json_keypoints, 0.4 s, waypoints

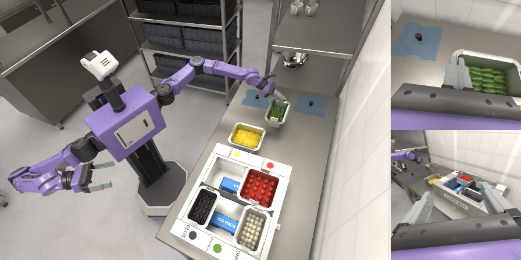R 364 -212 381, 50 85 -16, 86 -47 19, 94. L 500 727 148, 79 29 -54, 34 -94 -1, 3. Base. Camera 946 -162 1072, -54 34 -77, 67 73 -15
{"right": {"points": [303.6, -314.4, 399.8, 315.0, -185.4, 370.1, 413.0, -239.5, 391.2]}, "left": {"points": [404.8, 692.5, 212.7, 503.5, 716.5, 147.7, 495.7, 737.9, 147.8]}, "base": [0.0, 0.0, 0.000]}

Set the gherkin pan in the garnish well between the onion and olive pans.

{"right": {"points": [303.4, -315.0, 399.4, 314.8, -186.0, 369.8, 412.9, -240.2, 390.9]}, "left": {"points": [444.1, 558.5, 291.8, 542.8, 583.7, 227.5, 535.9, 602.5, 227.5]}, "base": [0.2, 0.0, 0.000]}
